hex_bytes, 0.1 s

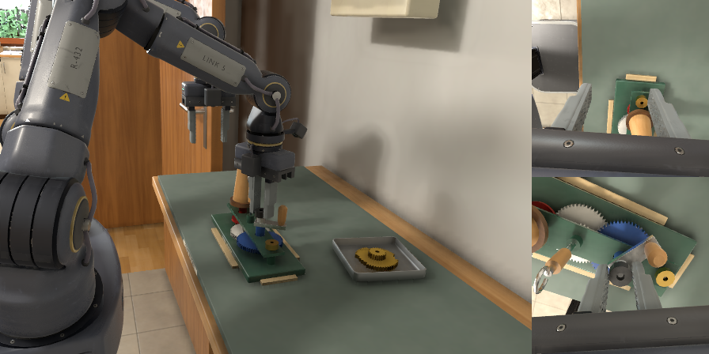R 8 340 814, 0 100 0, 74 0 -68, 25. L -118 253 1013, 0 100 0, 94 0 34, 60. Base. Camera 1330, 2 32 95, 100 -5 0

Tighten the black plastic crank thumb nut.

8048047FF7F7802809D4B800800800800800800740800800800
